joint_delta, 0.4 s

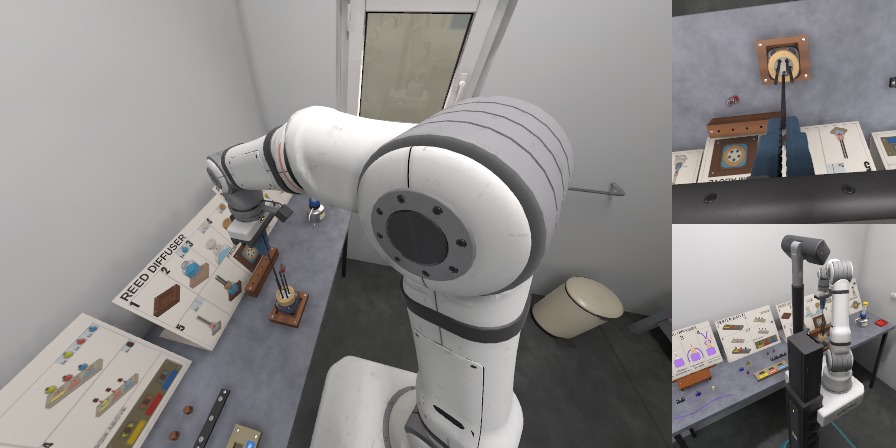R joints -61 15 100 0 65 152, 299 427 328, 0 -2 -100, -100 2 0, 4. Torso joints 512. Base. Camera 2 170 766, 68 17 -71, 24 -97 0

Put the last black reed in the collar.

R498510509500482502496
